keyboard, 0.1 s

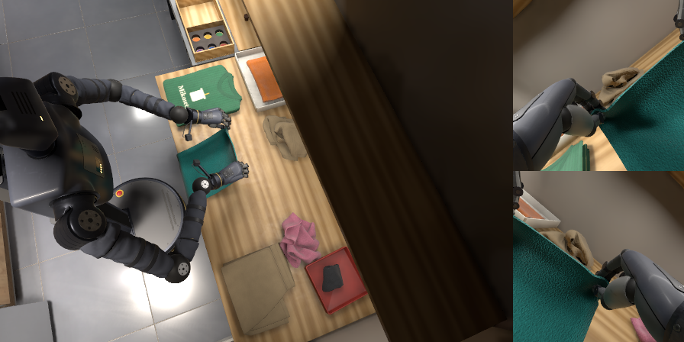R 23 1248 421, 42 87 26, 73 -50 46, 0, tips 14 45 121, 20 57 125, 5 57 125, -13 51 122, -27 54 110. L -49 1246 622, 50 86 6, -86 50 -12, 0, tips 16 -47 121, 22 -57 126, 4 -55 125, -12 -50 122, -28 -52 109. Base. Camera 2136, 7 95 32, 100 -7 0

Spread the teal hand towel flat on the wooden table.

-
